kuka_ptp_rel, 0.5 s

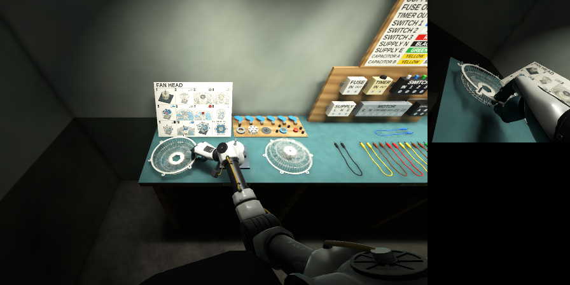R joints 24 0 72 56 -52 -63, 607 -73 41, 36 36 -86, 61 61 51, 0, tips 11 40 123, 24 49 125, 5 53 125, -10 41 57, -20 38 53. Torso joints 430. Base. Head -15 46. Camera 72 -24 708, 67 -18 -72, -26 -97 0

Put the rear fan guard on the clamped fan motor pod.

PTP_REL {A1 -5.91, A2 3.77, A3 19.45, A4 -7.05, A5 -3.46, A6 17.21}
GRIP(0.6)
